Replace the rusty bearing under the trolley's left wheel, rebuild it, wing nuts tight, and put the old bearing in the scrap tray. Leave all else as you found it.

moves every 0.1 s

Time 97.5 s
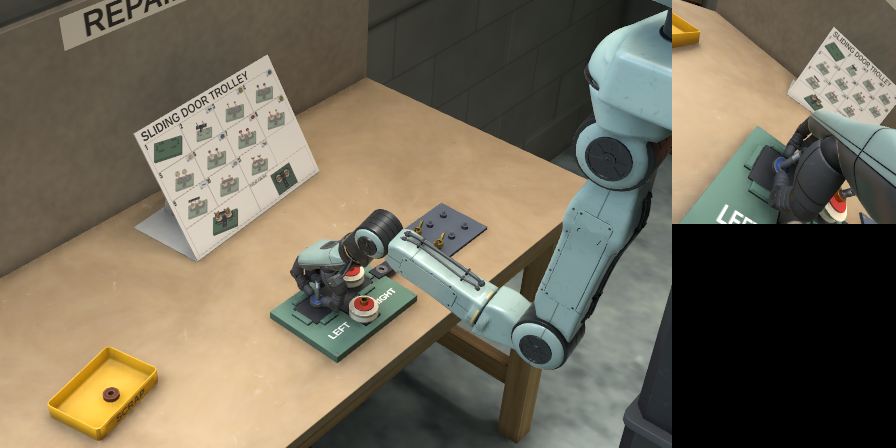C538 R496837621498600502427497569011t522534630i524576631m508553582r487550572e592794554

Rt500499500i501500500m500500499r500500499
R500499500i500501500m500500499r500500499
Ri500501500
Rt500497500i499504500m500500503r500499503
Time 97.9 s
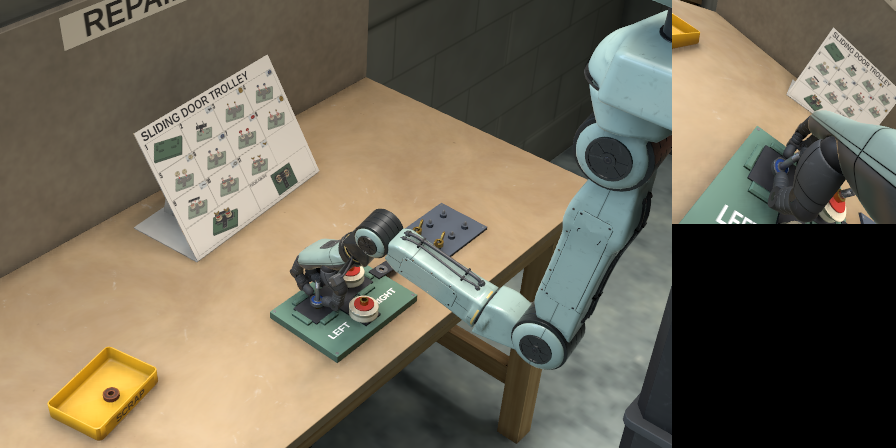C538 R496836621498600502427497569012t522533630i524576631m508553581r487550572e592794554

R500499500t500494501i499507500m500499505r500499505
R500494500i499508500m500500506r500499506
R500486500t500497499m500500505r500500505
R500475500r500500503
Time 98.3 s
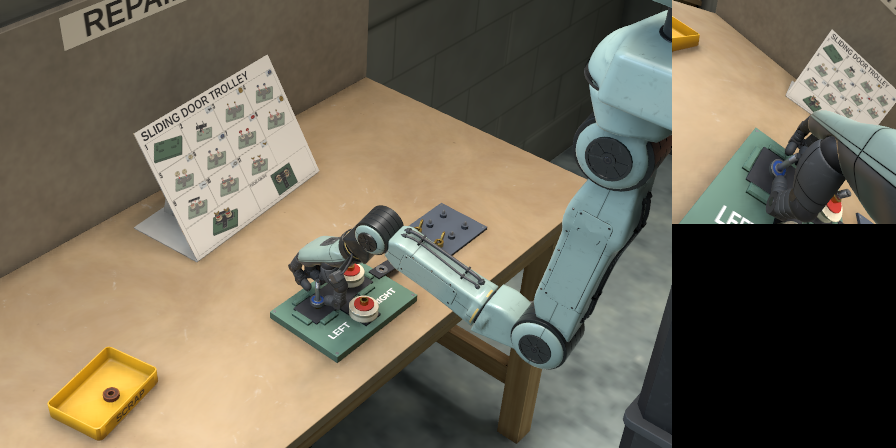C538 R496833621498600502427497569022t522527630i523585631m508553587r487549578e591794554

R500467500m500500502
R500471500
R500481499
R500491500
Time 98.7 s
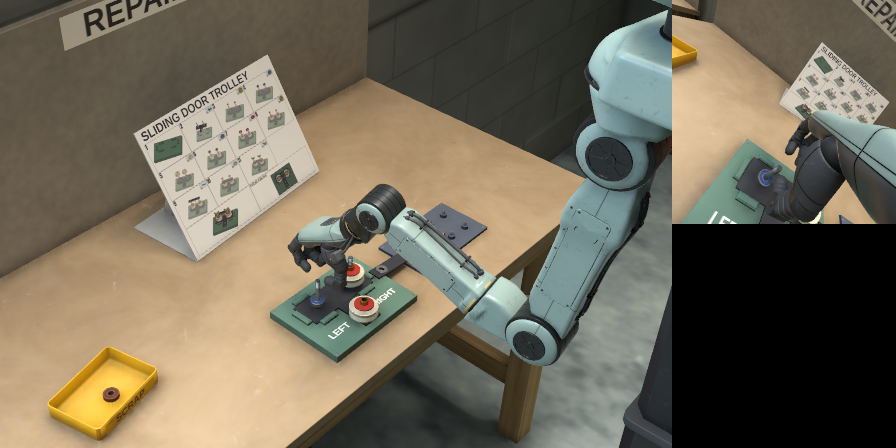C538 R496822621497600502427497569022t522527629i523585631m508553589r487549579e589793556

hold
hold
hold
Rt500500501i499501502m500500501
Rt501494510i500509512m499501514
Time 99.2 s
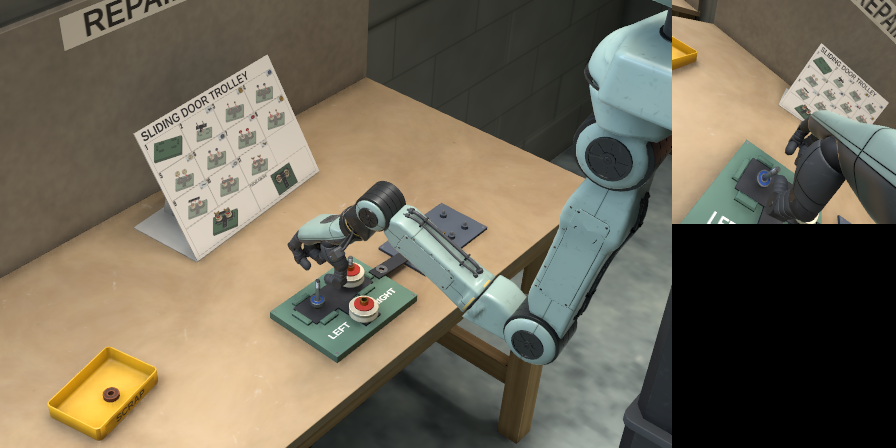C538 R496821621498600502427497569023t522527629i523586631m508553590r487549579e589793556

Rt501481519i501524519m498511537
Rt500468517i504533514m499545554
Rt497468508i507527505m501569543r500500501
Ri507514500m502560521
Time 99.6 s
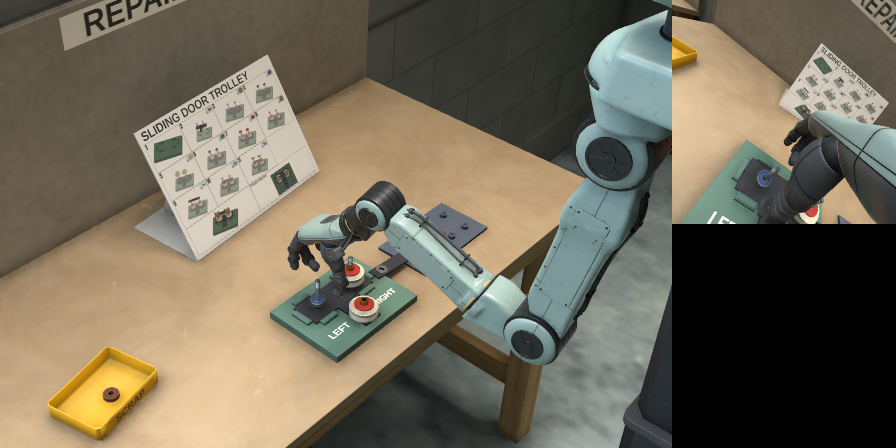C538 R496821621498600502427497569090t522497649i526620649m506593646r487549579e589793556

Rt498492499m502528503
Rt499497499i502502500m501510500
hold
hold
